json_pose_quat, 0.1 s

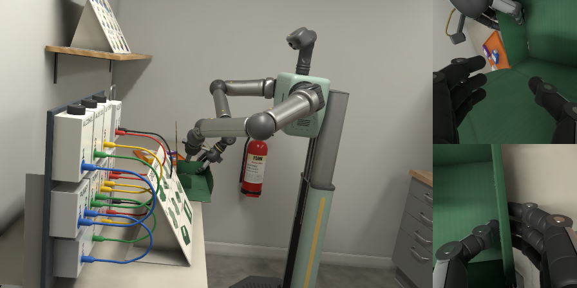R 474 -128 881, 58 -6 -81, 0 -100 8, 4, tips 0 -13 144, 23 9 145, 0 9 145, -23 9 145. L 523 20 1008, 2 -87 -50, 29 49 -83, 51, tips 0 39 145, 23 -31 147, 0 -30 147, -23 -31 147. Base. Camera 579 1816 1451, -9 -97 -21, -99 6 13
{"right": {"position": [0.474, -0.128, 0.881], "rotation": [0.037, 0.952, 0.014, 0.302], "gripper": 0.004, "thumb": [0.000, -0.013, 0.144], "index": [0.023, 0.009, 0.145], "middle": [0.000, 0.009, 0.145], "ring": [-0.023, 0.009, 0.145]}, "left": {"position": [0.523, 0.020, 1.008], "rotation": [0.083, 0.120, 0.858, -0.493], "gripper": 0.051, "thumb": [0.000, 0.039, 0.145], "index": [0.023, -0.031, 0.147], "middle": [0.000, -0.030, 0.147], "ring": [-0.023, -0.031, 0.147]}, "base": [0.000, 0.000, 0.000]}

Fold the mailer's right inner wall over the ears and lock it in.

{"right": {"rotation": [0.037, 0.952, 0.014, 0.303], "gripper": 0.000, "thumb": [0.000, 0.007, 0.133], "index": [0.023, 0.000, 0.141], "middle": [0.000, 0.000, 0.141], "ring": [-0.023, 0.001, 0.141]}, "left": {"position": [0.530, -0.024, 1.002], "rotation": [0.058, 0.075, 0.861, -0.500], "gripper": 0.042, "thumb": [0.000, 0.034, 0.145], "index": [0.023, -0.026, 0.147], "middle": [0.000, -0.025, 0.147], "ring": [-0.023, -0.026, 0.147]}}
